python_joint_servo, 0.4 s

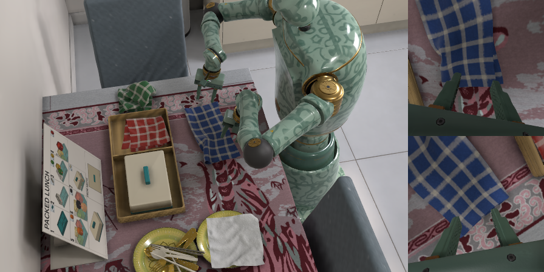R joints 73 36 -77 124 94 -112 -131, 431 -97 86, 20 10 -97, 93 -34 16, 48. L joints 101 36 -112 139 -152 92 151, 375 116 84, 28 -7 -96, -90 34 -29, 48. Torso joints 249. Base. Camera 675 1277 1629, -10 -61 -79, -98 19 -1
right.servo_j([1.279, 0.624, -1.348, 2.170, 1.640, -1.953, -2.284])
right.gripper.move(0.048)
left.servo_j([1.760, 0.633, -1.953, 2.421, -2.658, 1.605, 2.639])
left.gripper.move(0.048)
torso.move(0.249)
base.move(0.000, 0.000, 0.000)

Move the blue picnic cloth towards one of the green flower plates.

right.servo_j([1.346, 0.508, -1.390, 2.020, 1.734, -1.987, -2.005])
left.servo_j([1.822, 0.461, -2.019, 2.387, -2.655, 1.627, 2.511])
left.gripper.move(0.051)
